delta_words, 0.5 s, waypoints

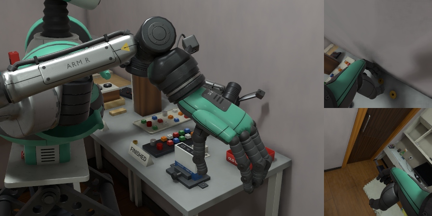R 88 302 469, 1 100 -1, 92 -1 -40, 60, tips 15 9 124, 21 84 125, 4 84 125, -12 85 122, -27 87 109. L 254 620 1238, 14 99 1, 3 0 -100, 28, tips 15 -25 124, 24 -69 125, 6 -68 125, -10 -40 66, -21 -39 59. Base. Camera 645, -1 39 92, 100 3 0

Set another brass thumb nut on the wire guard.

R right 0 open 1t500499500i500500500m500500500r500500500l500500500 L right 1 down 9 cw 1 close 15t500492500i500509500m500509500r500500499l501500499 B500500500
